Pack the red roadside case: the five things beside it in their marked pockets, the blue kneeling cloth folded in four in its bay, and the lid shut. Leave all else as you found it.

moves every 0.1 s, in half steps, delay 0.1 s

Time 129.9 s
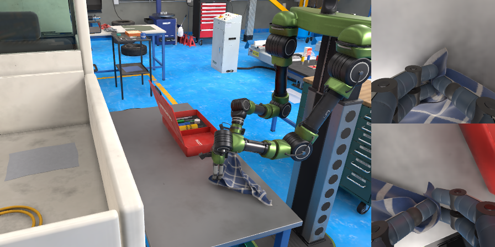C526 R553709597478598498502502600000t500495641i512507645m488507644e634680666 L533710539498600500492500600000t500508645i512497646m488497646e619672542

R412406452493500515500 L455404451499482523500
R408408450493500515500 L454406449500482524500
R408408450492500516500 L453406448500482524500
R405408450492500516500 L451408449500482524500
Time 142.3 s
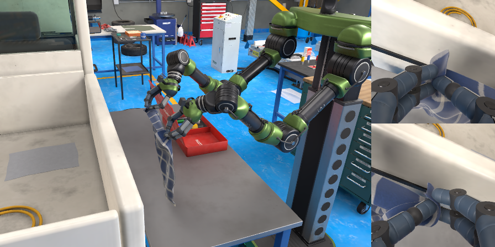C526 R460632548430567473439465571000t500495641i512507645m488507645e550637613 L484632488431567474448479583000t500508645i512497646m488497646e595648520

R503502505481504528500
R503502505476504535500
R503502505475506537500
R503500505474506539500
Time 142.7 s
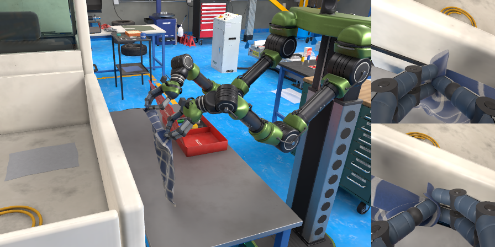C526 R460632548424557469444464574000t500495641i512507645m488507645e555645616 L484632488431567474448479583000t500508645i512497646m488497646e595648519

R503502505474506539500
R503502505474506539500
R503502505474504539500
R503500505474504539500
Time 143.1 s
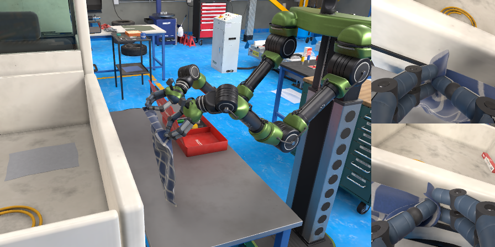C526 R460632548412533465454465582000t500496641i512507645m488507645e563655620 L484632488431567474448479583000t500508645i512497646m488497646e595648519

R503502505475504537500
R503500505479504530500
R503500505485504520500
R502498503489502513500
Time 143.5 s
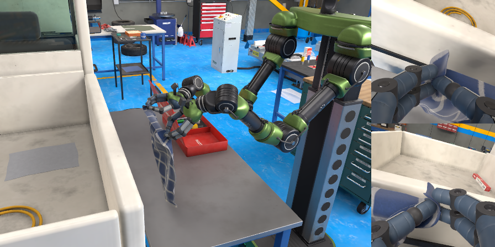C526 R460632548407510464462467587000t500496641i512507645m488507645e570662624 L484632488431567474448479583000t500508645i512497646m488497646e595648519

R502498503495502506500
hold
hold
hold
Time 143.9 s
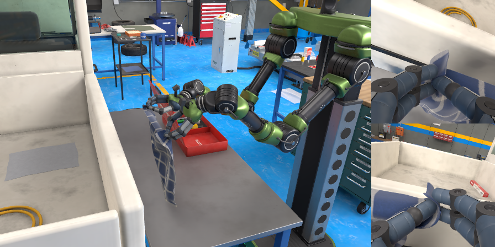C526 R460632549407504464465469588000t500496641i512507645m488507645e572664625 L484632488431567474448479583000t500508645i512497646m488497646e595648519

hold
hold
hold
hold
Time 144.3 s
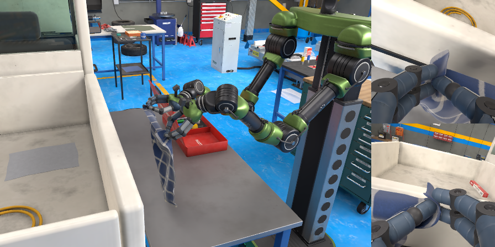C526 R460632549407504464465469588000t500496641i512507645m488507645e572664625 L484632488431567474448479583000t500508645i512497646m488497646e595648519

hold
hold
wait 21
R527500510500500493500 L527500507502500499500
R556502519500502483500 L556502516505500497500
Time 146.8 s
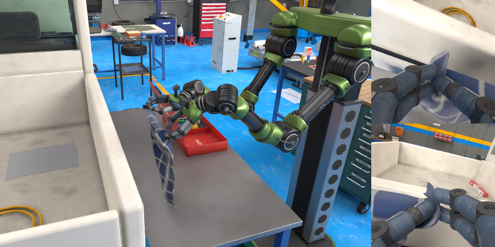C526 R460632549407504464465469588000t500496641i512507645m488507645e572664625 L484632488431567474448479583000t500508645i512497646m488497646e595648519

R594506531501502470500 L593506527507500493500
R620506540501504460500 L619510536510498490500
R633508545503504453500 L633512542510498490500
R640510548504504450500 L640514545512498489500
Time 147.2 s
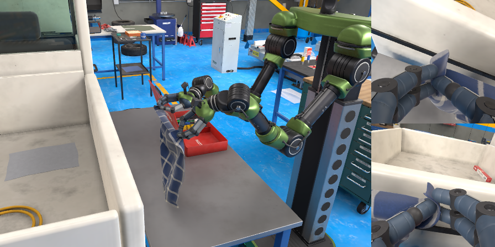C526 R474633553408519465461474588000t500496641i512507645m488507645e577667627 L498633492433571476447478582000t500508645i512497646m488497646e600654521

R640512548504504450500 L642514544511500487500
R640512548504506450500 L642516544512500486500
R640512548504506450500 L642516544512498486500
R641512546503504449500 L643516545512498486500
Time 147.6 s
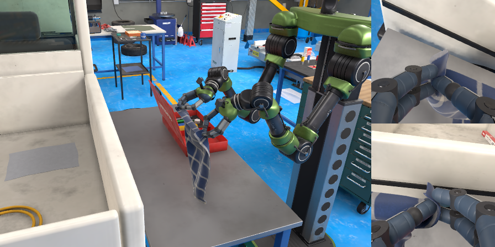C526 R497636560416543467457483589000t500496641i512507645m488507645e583671629 L520636499438576481446476581000t500508645i512497646m488497646e610663523

R640512548503504449500 L641514546512498486500
R637514547503504449500 L640514545511500487500
R622518540503504453500 L624520539509498489500
R598526531505504462500 L600528529507498493500
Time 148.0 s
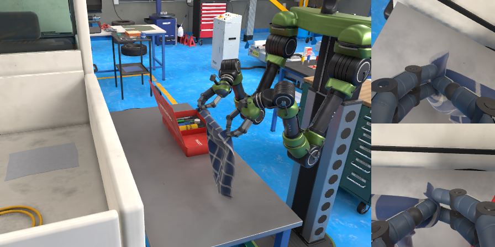C526 R519639567430564470455494589000t500496641i512507645m488507645e587673630 L542638506442580485444475579000t500508645i512497646m488497646e621670526

R540544508505504477500 L541546510500494500500
R482562486507504493500 L483562487493492510500
R435578468505504504500 L435578471486492515500
R409588459504502509500 L410588461486492518500
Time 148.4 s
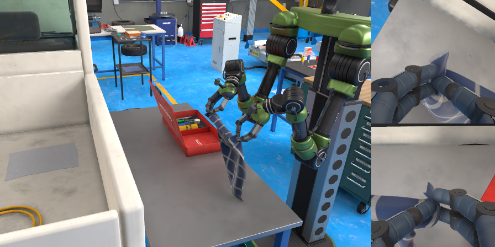C526 R526644568438573472456497590000t500496641i512507645m488507645e590674631 L549644507443580484442474577000t500508645i512497646m488497646e631675531

R402594459 L404596458488494514500
R403598461502500506500 L404600458491496511500
R404600463 L408602460
R406602464 L408602460496498508500
